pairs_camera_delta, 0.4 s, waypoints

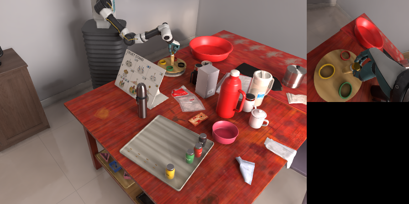R 160 -416 1994, 0 77 63, 70 -45 55, 23, tips 14 28 124, 24 66 126, 6 65 125, -10 40 62, -21 40 56. Base. Camera 1124, 0 -77 -64

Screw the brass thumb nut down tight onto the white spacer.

position x=+1 y=+0 z=+0 rotation rx=+0.4 ry=+38.4 rz=+31.5 grip=-15 thumb thumb_x=+3 thumb_y=+17 thumb_z=-5 index index_x=-1 index_y=-11 index_z=-3 middle middle_x=+0 middle_y=-9 middle_z=-4 ring ring_x=+0 ring_y=+1 ring_z=-5 little little_x=+0 little_y=+1 little_z=-3 | base forward=+0 left=+0 turn_left=+0.0
